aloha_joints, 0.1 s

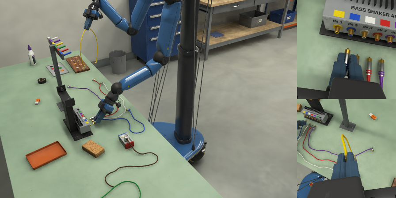R joints 14 18 123 42 -111 -37, 541 -192 427, 45 53 -72, 76 -65 0, 4. L joints 13 5 68 -4 -33 5, 565 335 40, 62 18 -77, 28 -96 0, 9. Torso joints 833. Base. Camera 589 1715 1056, -20 -81 -54, -97 25 -2
[0.228, 0.082, 1.188, -0.062, -0.576, 0.094, 0.10, 0.250, 0.310, 2.150, 0.736, -1.945, -0.654, 0.04, 0.833, 0.000, 0.000, 0.000]

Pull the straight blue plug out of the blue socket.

[0.237, 0.091, 1.117, -0.058, -0.512, 0.085, 0.20, 0.249, 0.311, 2.147, 0.735, -1.943, -0.655, 0.00, 0.833, 0.000, 0.000, 0.000]
